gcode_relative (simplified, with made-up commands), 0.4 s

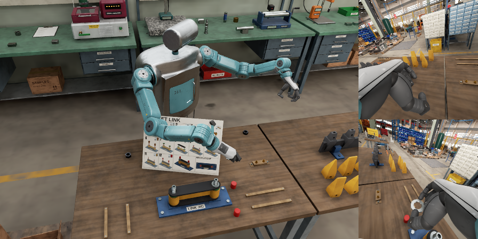R 658 -172 222, -11 45 -88, 97 23 0, 19, tips 17 23 107, 17 69 108, 6 44 67. L 602 404 262, 8 -45 -89, -99 -14 -2, 28, tips 16 -17 107, 16 -77 107, 7 -43 74. Base. Camera 1130 -925 1118, -58 53 -62, 66 75 2

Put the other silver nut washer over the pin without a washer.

T1 G91 G1 X0.0 Y0.0 Z0.0 A0.0 B0.0 C0.0 S15.8
T2 G91 G1 X0.0 Y0.0 Z0.0 A0.0 B0.0 C0.0 S28.5
M100 (base) 0.0 -1.5 0.8
